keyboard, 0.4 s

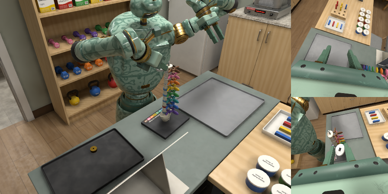R 54 380 732, 53 65 54, 73 -2 -69, 30. L 337 369 980, 51 73 -46, -67 0 -74, 53. Base. Camera 1503, -1 58 81, 100 1 0

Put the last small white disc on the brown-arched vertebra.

R> d4 r1 w46 q21 x10
